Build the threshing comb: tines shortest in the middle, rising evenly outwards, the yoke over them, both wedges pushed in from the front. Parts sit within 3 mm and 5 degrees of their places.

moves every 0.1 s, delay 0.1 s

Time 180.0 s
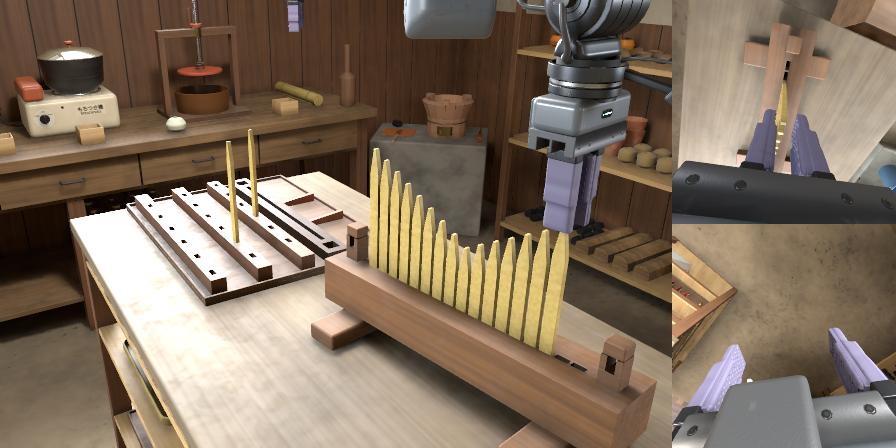C523 R474552732500600500508500600094e543463752 L562562398500600499424500435020e561472478

L481489527500501501500
L474497536
L471499542501501500500
L469500544501502500500
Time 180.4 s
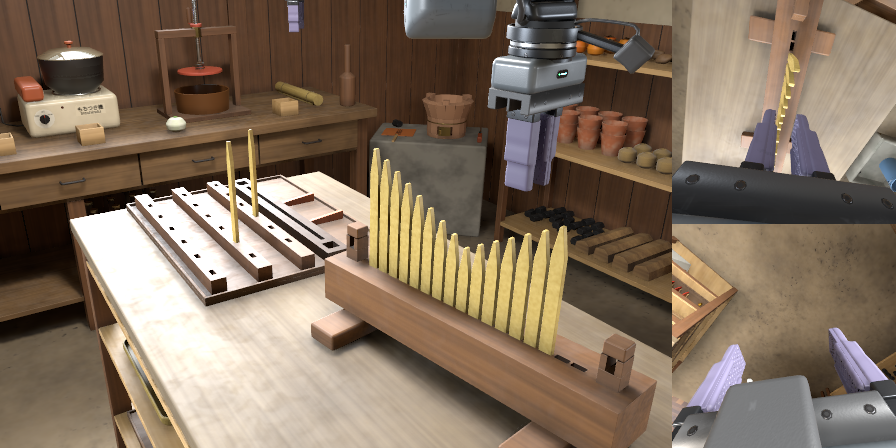C523 R474552732500600500508500600094e543463752 L551559413500600499423500436020e567460486

L468500544
L469500544501501500500
L469500544501502500500
L469500544
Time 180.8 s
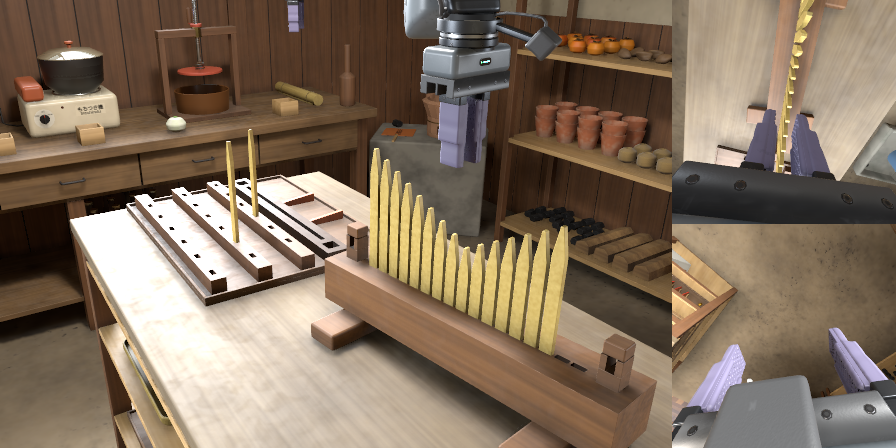C523 R474552732500600500508500600094e543463752 L535559435500600499421500438020e572453492

L468500544500501501500
L469500544500502500500
L469500544501502500500
L469501544
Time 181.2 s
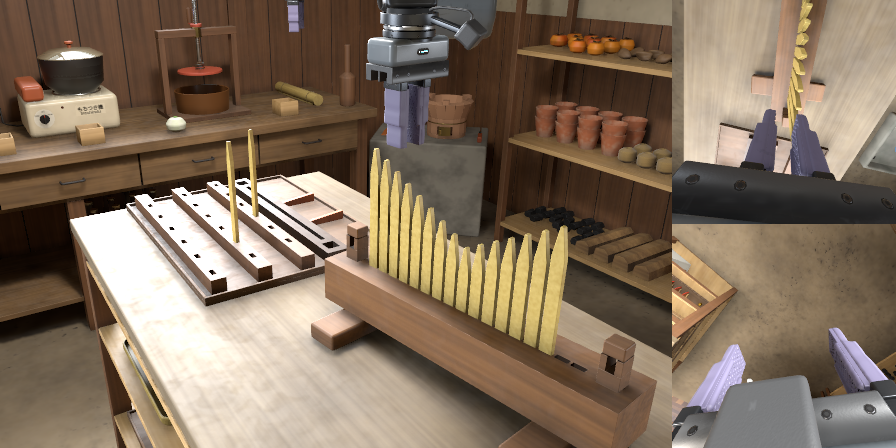C523 R474552732500600500508500600094e543463752 L523559452500600499420500440020e574451495

L469502544501501500500
L468504544501502500500e497511490
L468505544e495515486
L469505544500501500500
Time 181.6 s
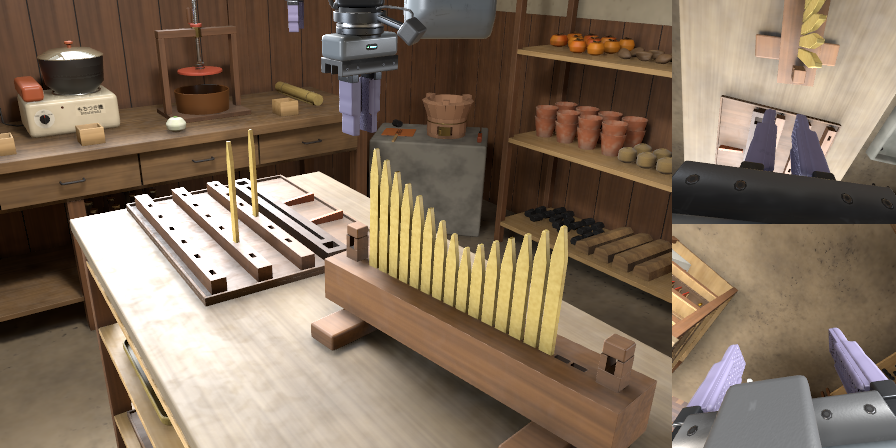C523 R474552732500600500508500600094e543463752 L508560472500600500419500442020e572454491

L469505544500502500500
L469506544
L469506543501501500500
L469506543501501500500
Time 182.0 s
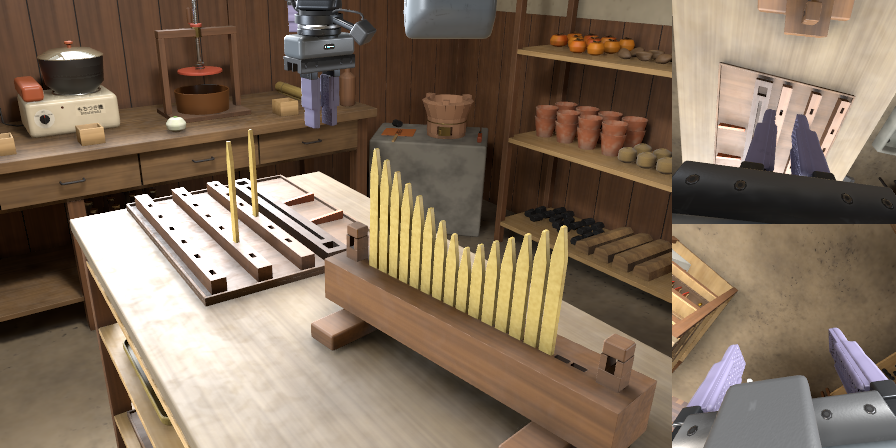C523 R474552732500600500508500600094e543463752 L494563491500600500418500443020e560459485

L469506544500502501500
L469506544500502501500e456518490
L470506543e452519493
L472505538500501500500e454518497
